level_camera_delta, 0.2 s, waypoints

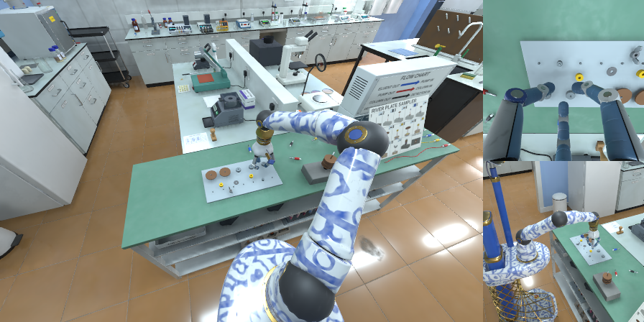R 91 627 554, 0 100 3, -97 -1 24, 32, tips 0 -24 147, 21 12 147, -21 12 147. Base. Camera 732, 0 74 67, 100 0 0

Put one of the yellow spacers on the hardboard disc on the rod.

R463527498498500500501t500500501i500500500m500499500 B500500500
